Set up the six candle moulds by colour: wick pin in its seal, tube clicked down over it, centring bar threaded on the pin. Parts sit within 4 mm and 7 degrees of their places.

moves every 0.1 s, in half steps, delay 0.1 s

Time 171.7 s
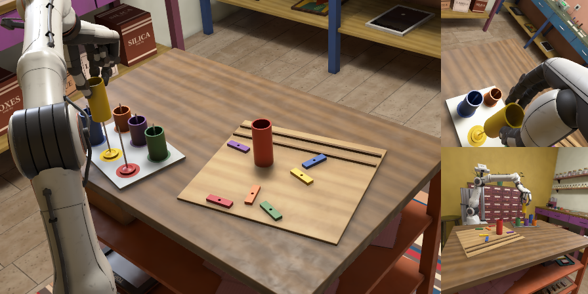C535 R407674567498600501531499595038t522537676i534595678m509597678r485561579l468560572e424621436

R498584502
R498580502
R498574502
R500556502
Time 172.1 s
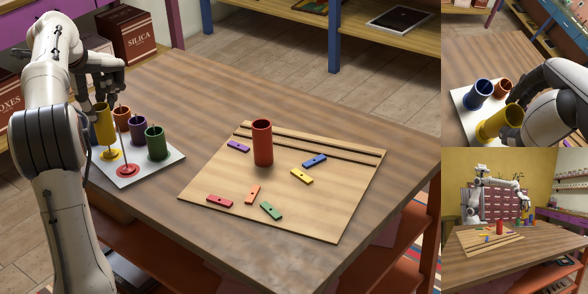C535 R407691567499600501531500595038t522537676i534595678m509597678r485561579l468560572e424621435

R500536502
R500516502
hold
hold
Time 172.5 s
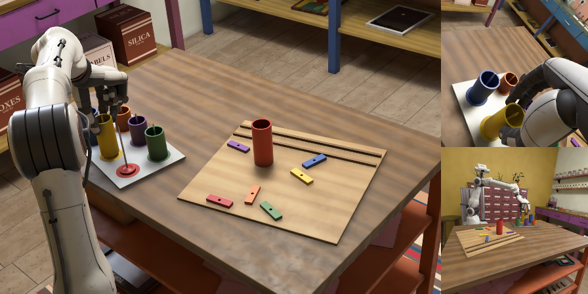C535 R407695567498600501531499595038t522537676i534595678m509597678r485561579l468560572e424621435

R499508504
R499512506
R499516504
R501516504
R500518502
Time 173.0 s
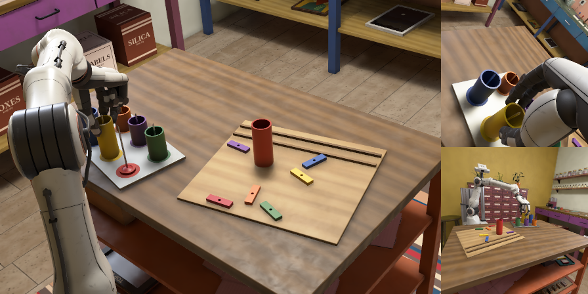C535 R407697568499600501531499595038t522537676i534595678m509597678r485561579l468560572e424621436

R500520502
R498528502
R498536502
R500542502
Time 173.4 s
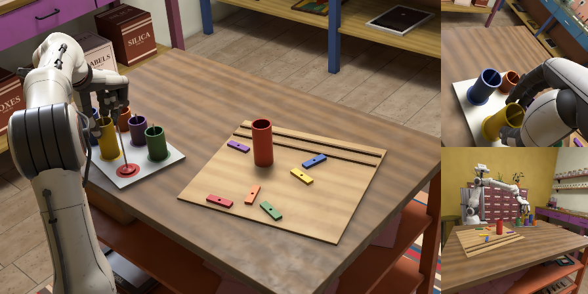C535 R407698568498600502531498595038t522537676i534595678m509597678r485561579l468560572e424621436

R500546502
R500546502
hold
hold
R500538502
